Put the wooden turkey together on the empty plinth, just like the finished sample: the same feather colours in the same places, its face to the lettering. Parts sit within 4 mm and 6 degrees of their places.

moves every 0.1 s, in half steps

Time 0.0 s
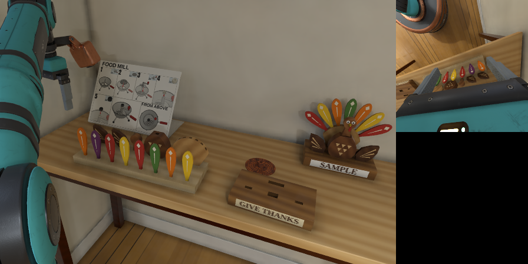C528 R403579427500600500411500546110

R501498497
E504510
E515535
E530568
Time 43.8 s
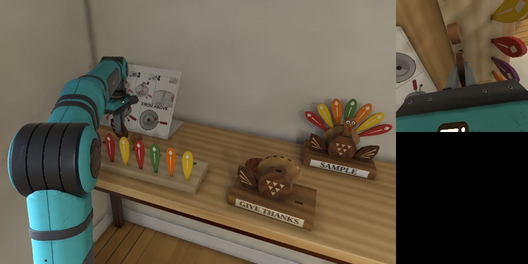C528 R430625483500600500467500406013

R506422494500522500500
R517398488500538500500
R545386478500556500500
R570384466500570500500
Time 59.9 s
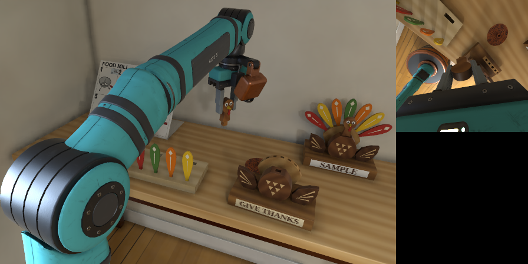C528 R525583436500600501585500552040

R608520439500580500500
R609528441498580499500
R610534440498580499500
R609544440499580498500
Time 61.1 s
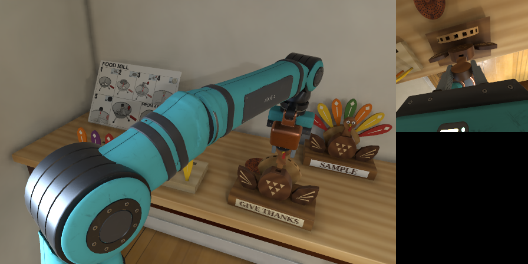C528 R564605415501600501592500460040

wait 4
R496498500
R494498501
hold
R496496500
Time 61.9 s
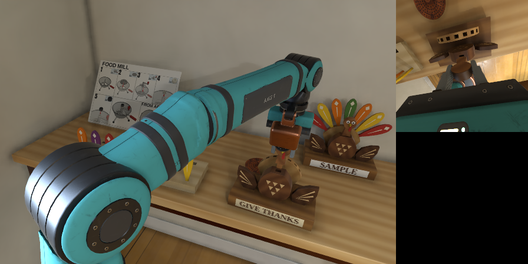C528 R563605415501600501592500460040

hold
hold
R497506499
R497514499498500501500
R497520499
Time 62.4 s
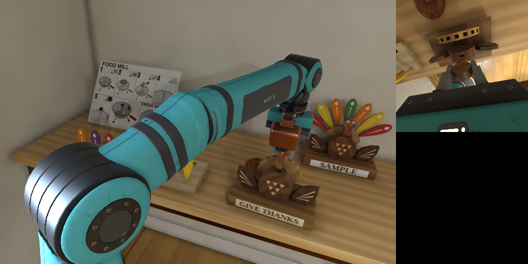C528 R563606415501600500592500460040

R497520499
R497520499
R497520499
R497520499
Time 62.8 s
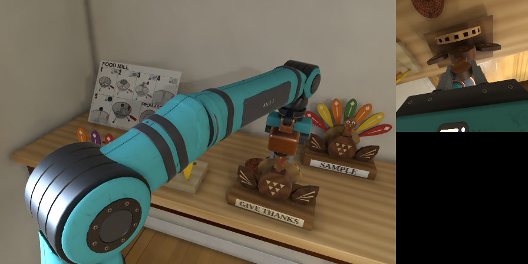C528 R563610415500600500592500460040

R497518499
hold
hold
hold
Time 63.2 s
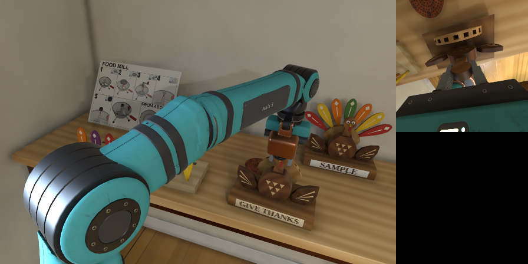C528 R563612415500600500592500460040

R499502498500500500515
hold
hold
hold
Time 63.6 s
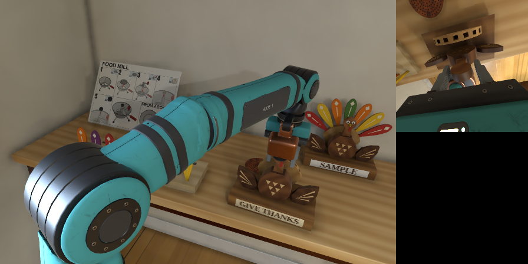C528 R563613415500600500592500460055

R497486499
R497468499
R497448499
R495430498500498500500
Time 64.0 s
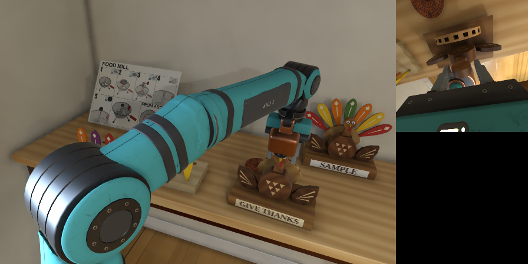C528 R563609415500600500592500460055

R486416497500492500500
R469402498498482501500
R441402503498468501500
R408410512496456501500
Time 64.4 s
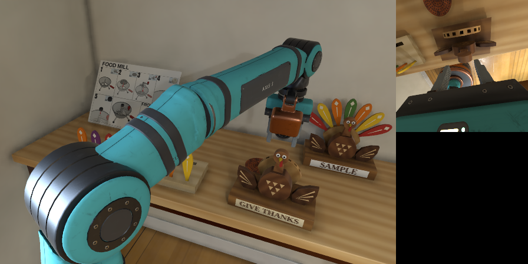C528 R559594415500600499595500468055

R379428522494450502500
R360448533494448502500
R353464540494448501500
R350476544494448501500
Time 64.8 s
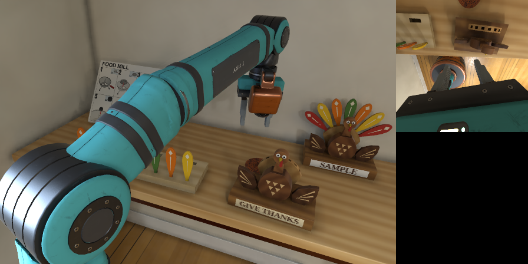C528 R538584420500600496600500497055

R347482547496450500500
R348488550496450500500
R347494549496452500500
R348498549496452499500
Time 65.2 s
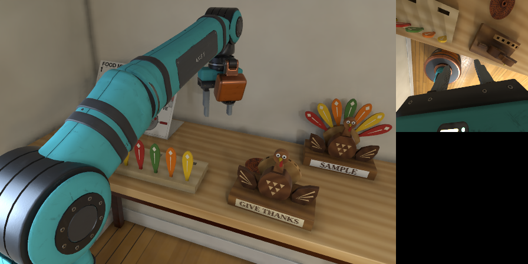C528 R513582428503600493597499526055

R347502547496452501500
R347508546496450501500
R349518545496450500500
R351528546496450498500
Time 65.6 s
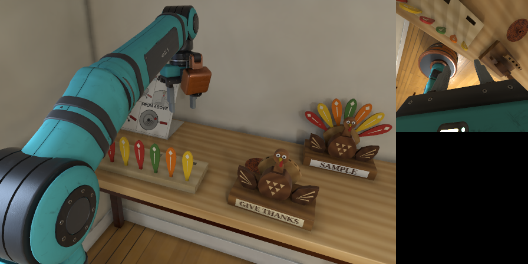C528 R485584437506599491584500555055

R354536545497452498500
R354542547497452498500
R357548546497452497500
R357552547497452497500
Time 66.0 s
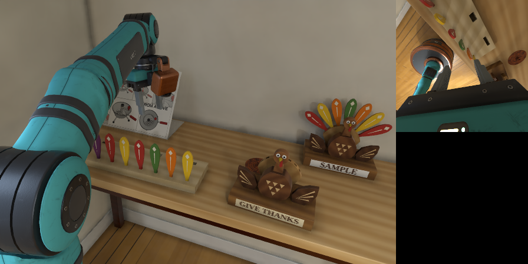C528 R464590444510599491568499573055

R361558547497454497500
R363564546499454498500
R372570543499458498500
R386576539499462498500
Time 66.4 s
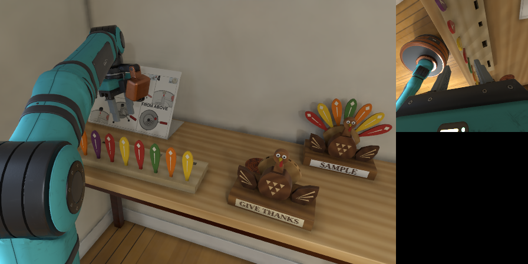C528 R441600452515599493546500589055

R410576531499470498500
R439570521500480500500
R467552509500488500500
hold
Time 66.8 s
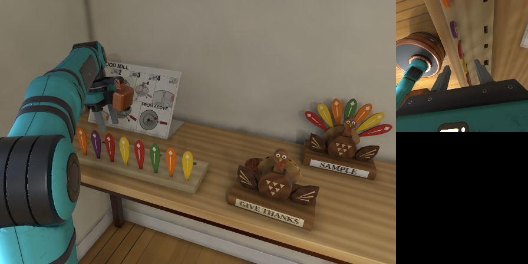C528 R428612457517598494533500595055

R496512499
hold
hold
hold
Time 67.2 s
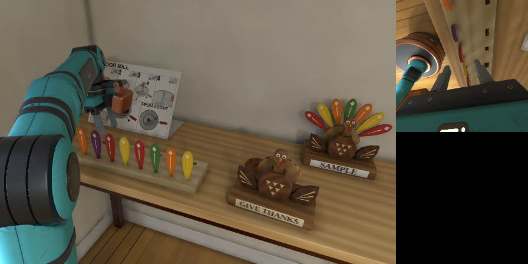C528 R428614457517598494532500595055

hold
hold
R503496497
R505496496
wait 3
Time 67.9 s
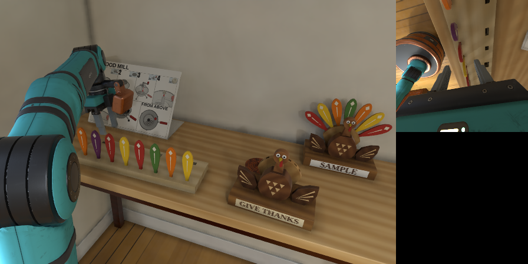C528 R429613457517598494532500595055

R501516497501500502474
R503536497
R503558497
R501566496
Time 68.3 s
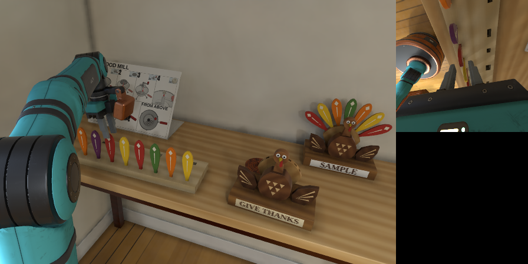C528 R429620457516599494532500595029

R499558496
R501544496
R501524497
R501510497
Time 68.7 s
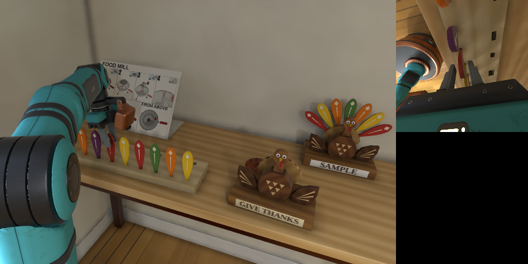C528 R429627457516599494532500595029

hold
hold
hold
R501498497500500500470
hold
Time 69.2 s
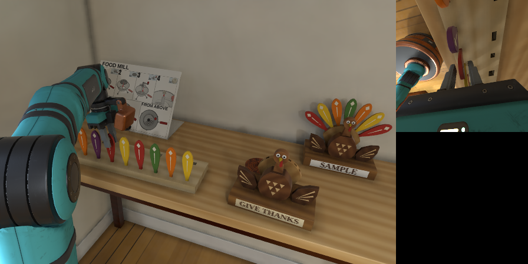C528 R429628457516599494532500595017

hold
hold
R501496497
R501488497
R501478497
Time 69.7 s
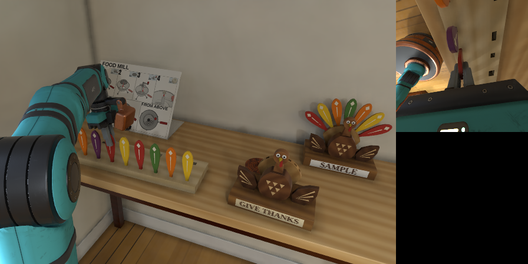C528 R429628457516599494532500595007

R501464497
R501454497
R501446497
R501446497
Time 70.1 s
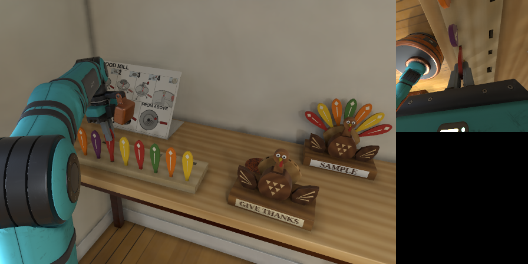C528 R429621457516599494532500595007

R501458497
hold
hold
hold
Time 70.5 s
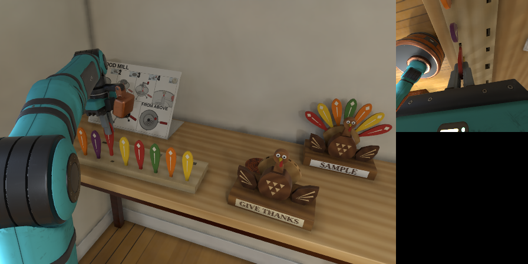C528 R429616457516599494532500595007

hold
R503478501499500498500
R510456509498500494500
R527432524495502487500
R549418538492502477500
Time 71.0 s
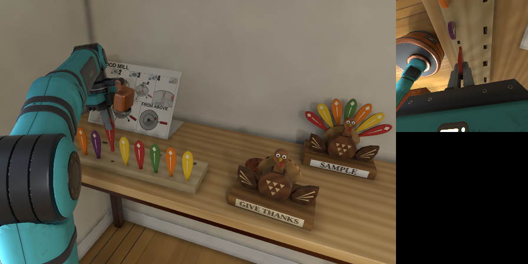C528 R430611458519598493532500595007

R576420544490504470500
R599428540488504464500
R621442525486504460500
R641454509487504458500
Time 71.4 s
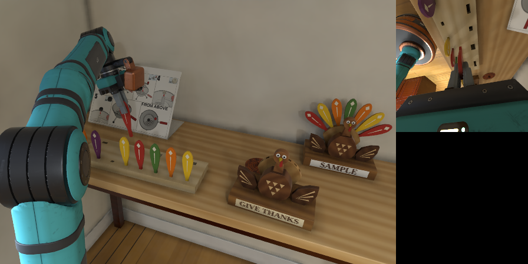C528 R445599466536592486534500594007

R655468492486504456500
R663478480486504456500
R665488472484504459500
R665496466484504459500
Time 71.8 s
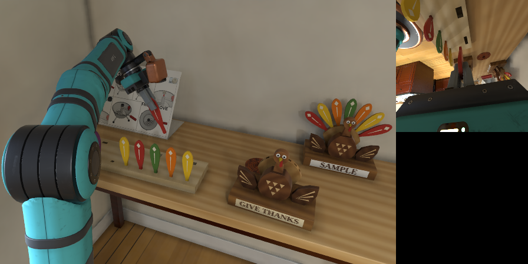C528 R471595464556580478537500593007

R663506461485504461500
R660516459484502459500
R659520455483502459500
R656524452483502459500
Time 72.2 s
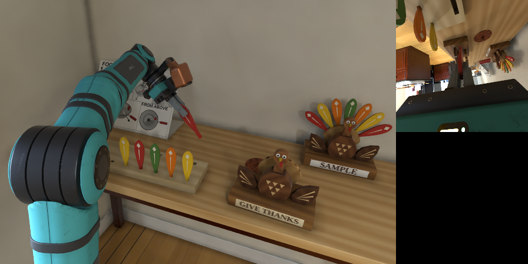C528 R497598458571564470538500592007

R653524447484504461500
R650526445486502462500
R639532444489502470500
R625538447492500477500
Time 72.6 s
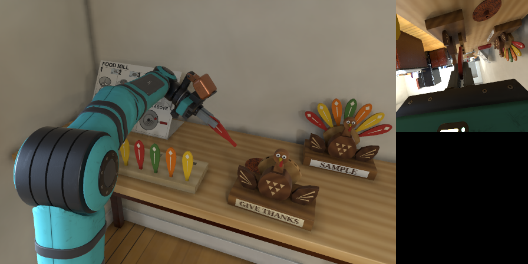C528 R522602450582545464540500592007

R601540456494500487500
R575536467
R543522479
R519510489
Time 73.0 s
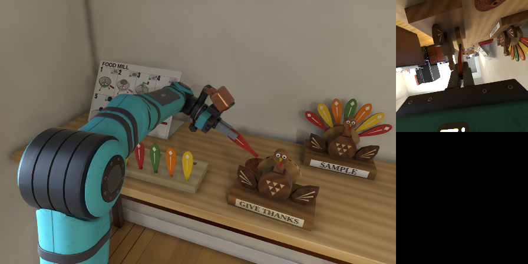C528 R536609444584540463540500591007

hold
hold
hold
R508502494
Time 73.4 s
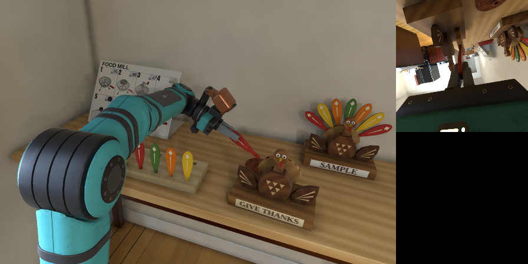C528 R537609444584540463540500592007

R514508492
R519512489
R519512489
hold
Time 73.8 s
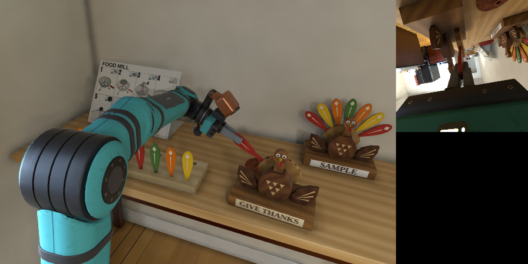C528 R540611442584540463540500591007

R506502493
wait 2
R501498497
hold
R505500496
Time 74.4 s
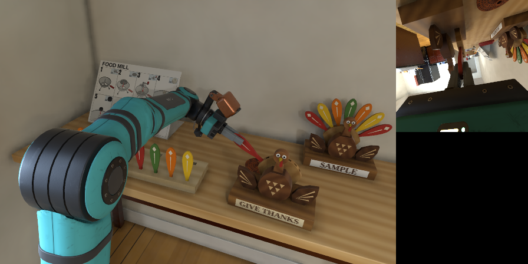C528 R540612442584540463540500592007

R512506493
R519510489
R521514488
R517510490
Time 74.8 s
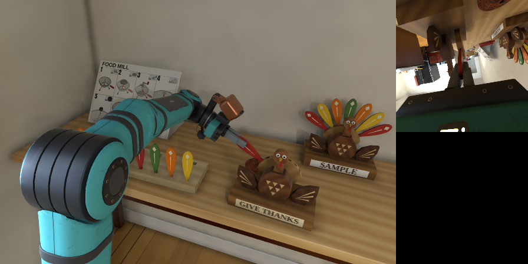C528 R543614441584540463540500591007

hold
hold
hold
R503500497500500500523
hold
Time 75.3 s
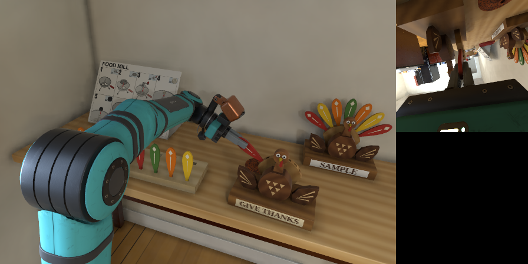C528 R544614440584540463540500592015

hold
hold
R492492501
R479482507
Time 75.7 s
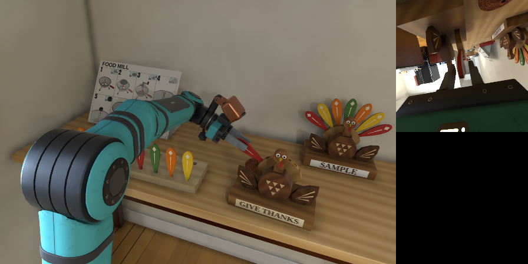C528 R544614440584539463540500592030

R463472514
R450464520501500502500
R438456523505500511500
R424446527511498526500
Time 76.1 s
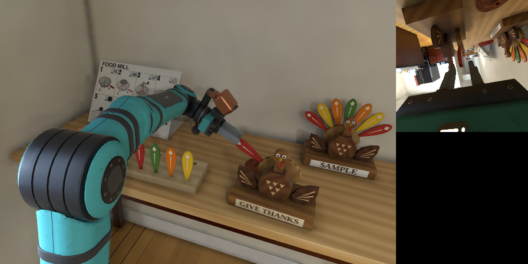C528 R536609444584541463540500592030

R416440524519496542500
R414440518525496557500
R412448508529496566500
R409456495530494572500
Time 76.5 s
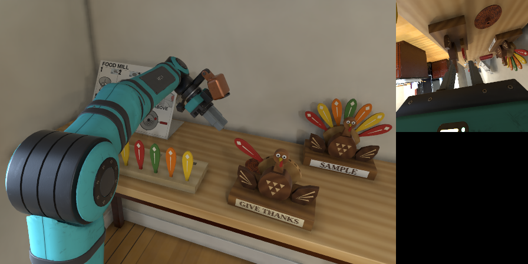C528 R520599447566570473538500592030

R405470481529494575500
R406482465528494575500
R412502453529494572500
R423522444527494571500
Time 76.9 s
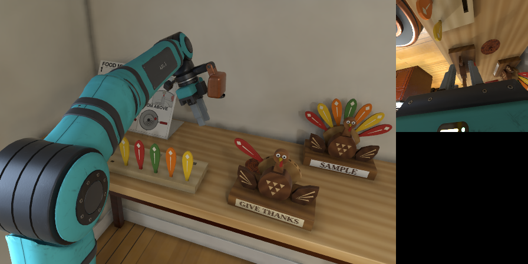C528 R507597443536592486535500594030

R436544443524494564500
R450562450519496553500
R463572462514498540500
R479572476509500525500
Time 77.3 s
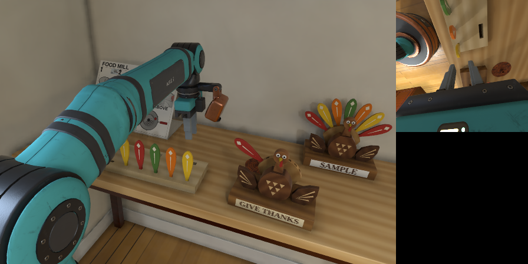C528 R497606435506600498532500595030

R489556487505500513500
R496532493
hold
hold
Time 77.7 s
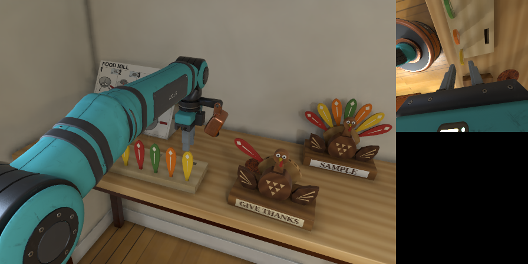C528 R496614434500600500532500595030

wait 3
R499498498
hold
R497498499
hold
hold
R499498498
hold
R499502498
